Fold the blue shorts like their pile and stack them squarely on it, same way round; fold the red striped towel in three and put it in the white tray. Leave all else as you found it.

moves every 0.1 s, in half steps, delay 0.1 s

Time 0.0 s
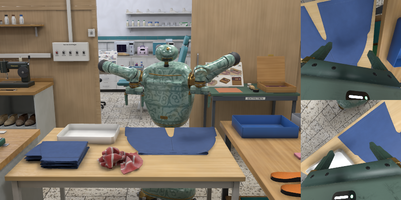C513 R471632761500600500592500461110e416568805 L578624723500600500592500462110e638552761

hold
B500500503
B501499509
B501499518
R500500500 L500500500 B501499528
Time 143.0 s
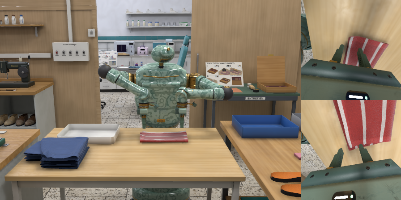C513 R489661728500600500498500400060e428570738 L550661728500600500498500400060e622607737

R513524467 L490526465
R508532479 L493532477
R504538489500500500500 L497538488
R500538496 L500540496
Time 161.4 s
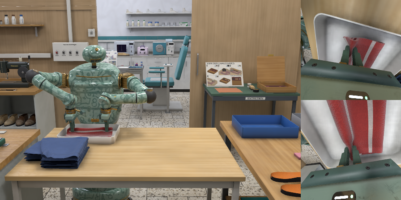C513 R370667732501599516495516401012e310578740 L428667730501599516495516401011e497611740

R499510494510500502500 L499510494509500500500
R500512491 L499512489
R498514487497500499500 L500512487497500499500
R499510483488500499500 L501510484489500501500
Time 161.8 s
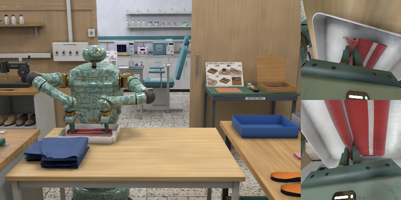C513 R370670730500597523495523403011e311581739 L428669728501598522495522403011e496612740

R500506482482500500500 L500508482482498500500
R500504487480500500500 L501506484479498501500
R499504489480498500500 L501504488479500501505
R500504491480498500500 L501504493480500500500
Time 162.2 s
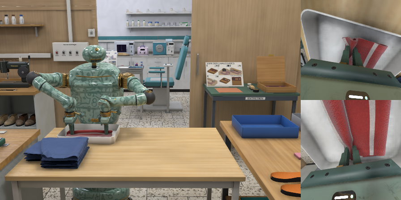C513 R370671727500599511495511401011e311579739 L428671725500599510496510401011e497613741

R499506494480500500500 L499506494482500500500
L500504496488500499500
R498504496 L501504497
hold
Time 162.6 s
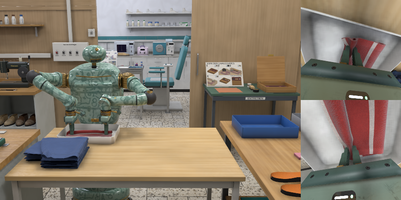C513 R370671726500600501495501400011e311578740 L428671724500600501495501400011e498614742

hold
hold
hold
R498506505496500500514 L502504504497500499514
R499506512 L501504511
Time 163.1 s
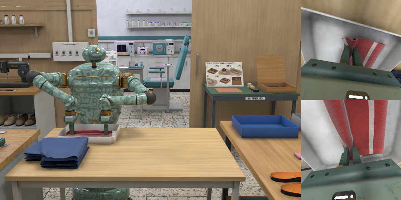C513 R370671726500600501495501400011e311578740 L428671724500600501496501400011e498614742

R498504510498500501500 L501504511
hold
hold
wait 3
R501504511500500500515 L502502508500500500515
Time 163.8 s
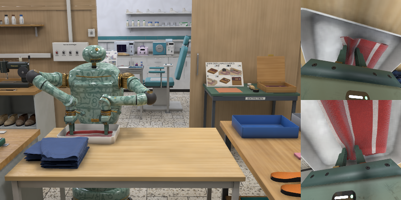C513 R370671727500600500495500400025e310578740 L428671725500600500495500400025e498614742

R501504515 L501502515
R500502513
hold
L501500502
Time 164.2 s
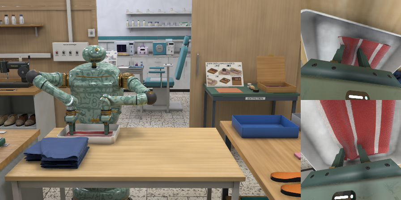C513 R370671729500600500495500400040e310578740 L428671727500600500495500400040e499614742

hold
hold
hold
R500504509500500500515 L500502509500500500515
R499504516 L501502515
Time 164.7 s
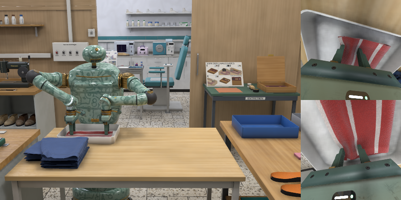C513 R370671729500600500495500400041e310578740 L428671727500600500496500400040e499614742

R500502513
L500500504
R499502503
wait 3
R499476503 L498474501
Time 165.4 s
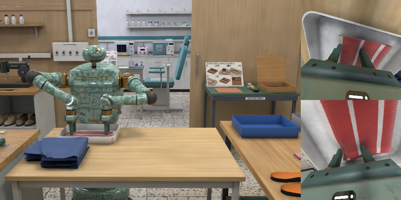C513 R370671731500600500495500400055e310578740 L428671729500600500496500400055e499614743

R499448503 L498446501
R501424502 L500424500
R500414500e491444524 L501414502e504466494
R500418500 L501420502e501448493
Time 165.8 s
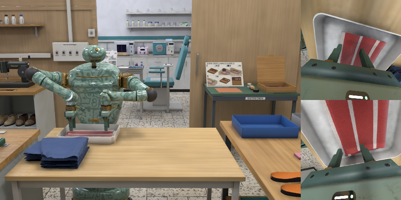C513 R370659731500600500495500400055e308568744 L428659729500600499496499400055e500606741

R501436502 L501438502
R500464500 L500462500
R500488500
hold
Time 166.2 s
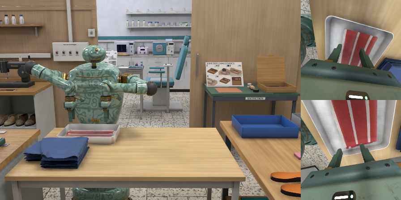C513 R370648731500600500495500400055e306563747 L428648729500600500496500400055e500598740

hold
R483490501500500500540 L519490502500500500540
R464480504500500500540 L540480505500500500540
R449470504500500500534 L558470506500500500540
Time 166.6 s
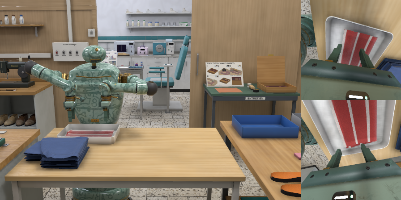C513 R369647731500600500495500400076e305563748 L429647729500600500496500400057e501597741

R440466504 L570466507500500500522
R436464504 L574464507
R437464503 L572466508
R446468503 L563470506
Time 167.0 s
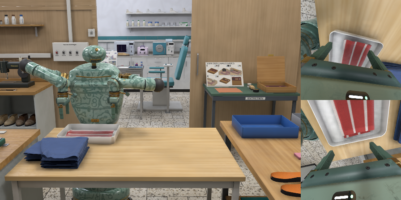C513 R357641732501600500495500400110e293560757 L443640730499600500496500400110e513594751

R457476503 L549476505
R474488501 L528486502
hold
hold
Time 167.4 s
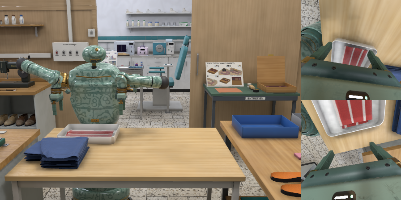C513 R347635733501600500495500400110e286560764 L454635731499600500496500400110e520591759

hold
hold
hold
hold
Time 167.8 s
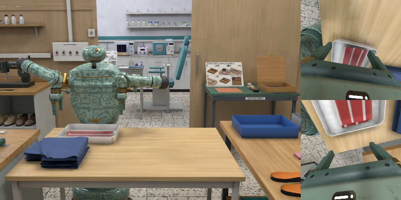C513 R348636733500600500495500400110e286560764 L454635731500600500496500400110e520591759

hold
hold
hold
hold
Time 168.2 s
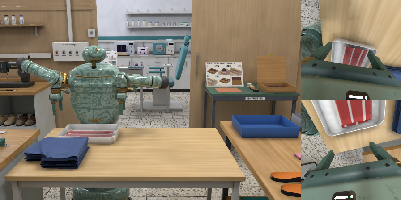C513 R348636733500600500495500400110e286560764 L454635731500600500496500400110e520591759

hold
hold
hold
hold
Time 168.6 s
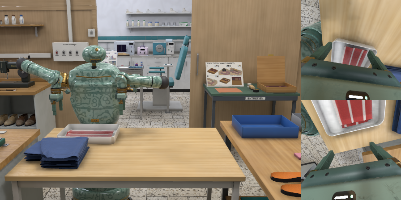C513 R348636733500600500495500400110e286560764 L454635731500600500496500400110e520591759

done
